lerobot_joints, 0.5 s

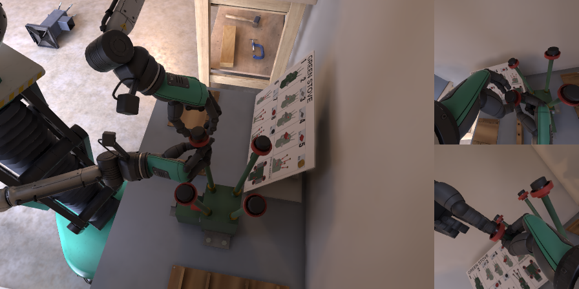R joints 18 1 -59 75 74 22 23, 454 222 343, 29 96 -2, 94 -28 17, 0, tips 16 46 122, 25 52 126, 5 42 118, -10 43 56, -22 42 51. L joints 94 58 -107 129 41 -91 126, 438 211 403, 19 -8 -98, -69 -72 -8, 30, tips 15 -25 124, 24 -71 126, 6 -69 125, -10 -42 56, -22 -41 51. Torso joints 449. Base. Camera 633 -29 883, -26 42 -87, 84 55 2
{"right_j1.pos": 17.7, "right_j2.pos": 1.0, "right_j3.pos": -59.1, "right_j4.pos": 74.7, "right_j5.pos": 74.3, "right_j6.pos": 22.4, "right_j7.pos": 23.2, "right_grip.pos": 0, "right_thumb_x.pos": 16.4, "right_thumb_y.pos": 46.0, "right_thumb_z.pos": 121.6, "right_index_x.pos": 25.3, "right_index_y.pos": 52.5, "right_index_z.pos": 126.3, "right_middle_x.pos": 5.0, "right_middle_y.pos": 41.5, "right_middle_z.pos": 118.3, "right_ring_x.pos": -10.1, "right_ring_y.pos": 43.0, "right_ring_z.pos": 55.8, "right_little_x.pos": -21.8, "right_little_y.pos": 41.8, "right_little_z.pos": 50.7, "left_j1.pos": 93.8, "left_j2.pos": 57.7, "left_j3.pos": -107.4, "left_j4.pos": 129.3, "left_j5.pos": 41.5, "left_j6.pos": -91.3, "left_j7.pos": 126.0, "left_grip.pos": 31, "left_thumb_x.pos": 14.9, "left_thumb_y.pos": -24.7, "left_thumb_z.pos": 124.0, "left_index_x.pos": 23.6, "left_index_y.pos": -70.9, "left_index_z.pos": 125.5, "left_middle_x.pos": 5.5, "left_middle_y.pos": -68.6, "left_middle_z.pos": 125.2, "left_ring_x.pos": -10.5, "left_ring_y.pos": -42.4, "left_ring_z.pos": 56.2, "left_little_x.pos": -21.9, "left_little_y.pos": -41.4, "left_little_z.pos": 51.0, "t1.pos": 448.9, "forward.pos": 0.0, "left.pos": 0.0, "turn_left.pos": 0.0}

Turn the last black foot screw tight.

{"right_j1.pos": 16.7, "right_j2.pos": 2.5, "right_j3.pos": -58.4, "right_j4.pos": 77.1, "right_j5.pos": 74.6, "right_j6.pos": 22.1, "right_j7.pos": 22.2, "right_grip.pos": 0, "right_thumb_x.pos": 20.8, "right_thumb_y.pos": 79.5, "right_thumb_z.pos": 100.3, "right_index_x.pos": 16.3, "right_index_y.pos": 27.5, "right_index_z.pos": 114.3, "right_middle_x.pos": 5.0, "right_middle_y.pos": 35.9, "right_middle_z.pos": 113.8, "right_ring_x.pos": -10.2, "right_ring_y.pos": 43.7, "right_ring_z.pos": 55.2, "right_little_x.pos": -21.4, "right_little_y.pos": 41.8, "right_little_z.pos": 50.7, "left_j1.pos": 87.5, "left_j2.pos": 43.8, "left_j3.pos": -95.6, "left_j4.pos": 111.3, "left_j5.pos": 66.8, "left_j6.pos": -111.8, "left_j7.pos": 163.1, "left_grip.pos": 33, "left_thumb_x.pos": 14.9, "left_thumb_y.pos": -23.6, "left_thumb_z.pos": 124.0, "left_index_x.pos": 23.5, "left_index_y.pos": -69.9, "left_index_z.pos": 125.5, "left_middle_x.pos": 6.5, "left_middle_y.pos": -69.4, "left_middle_z.pos": 125.3, "left_ring_x.pos": -10.3, "left_ring_y.pos": -40.5, "left_ring_z.pos": 62.4, "left_little_x.pos": -21.0, "left_little_y.pos": -39.3, "left_little_z.pos": 56.1, "t1.pos": 445.9, "forward.pos": 0.0, "left.pos": 0.0, "turn_left.pos": 0.0}
